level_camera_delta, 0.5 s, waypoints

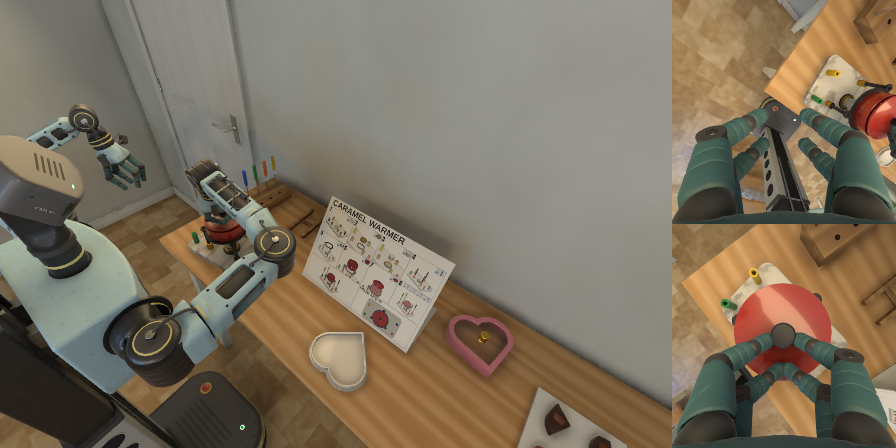R -343 678 752, -7 95 32, 97 -1 25, 18, tips 19 -17 130, 19 16 131, -19 5 130, -19 -5 130. L -645 618 845, 24 97 -1, 97 -24 -3, 32, tips 19 24 131, 19 -24 131, -19 -24 131, -19 25 131. Base. Camera 874, 2 68 73, 100 -4 0

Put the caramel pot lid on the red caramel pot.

R500508500500500500486t500507498i500488496m500489495r500511495 L500500500500500501499t500500500i500500500m500500500r500500500 B500501500
